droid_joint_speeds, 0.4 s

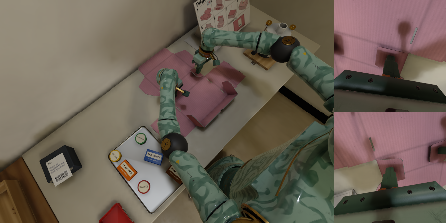R joints 93 20 -101 48 130 -85 44, 640 -175 46, -3 20 -98, -9 98 20, 0. L joints 75 -1 -61 44 90 -98 72, 619 9 20, 3 -20 -98, -8 98 -21, 0. Torso joints 265. Base. Camera 286 287 827, 32 -22 -92, -62 -79 -3

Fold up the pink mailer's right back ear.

[0.02, 0.00, 0.00, 0.11, -0.07, 0.01, 0.12, 1.00, 0.00, 0.05, -0.25, 0.60, -0.29, -0.12, -0.23, 1.00, 0.001, 0.000, 0.000, 0.000]
